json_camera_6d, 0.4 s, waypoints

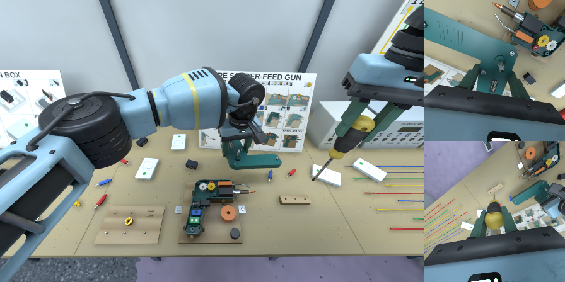R 263 -17 292, -1 71 70, -94 -24 23, 31. L 76 33 520, 0 71 71, -98 14 -15, 62. Base. Head 0 45. Camera 496, 0 -71 -71
{"right": {"position": [0.263, -0.017, 0.292], "rotation": [-0.334, 0.659, -0.674, -0.943, -0.238, 0.234], "gripper": 0.031}, "left": {"position": [0.076, 0.033, 0.520], "rotation": [0.207, 0.691, -0.692, -0.978, 0.143, -0.150], "gripper": 0.062}, "base": [0.000, 0.000, 0.000], "head": [-0.002, 0.786]}

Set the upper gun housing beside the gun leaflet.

{"right": {"position": [0.262, -0.018, 0.292], "rotation": [-0.334, 0.659, -0.674, -0.943, -0.238, 0.234], "gripper": 0.000}, "left": {"position": [0.088, 0.057, 0.571], "rotation": [0.602, 0.568, -0.562, -0.798, 0.425, -0.426], "gripper": 0.056}, "base": [0.000, 0.000, 0.001], "head": [-0.001, 0.784]}
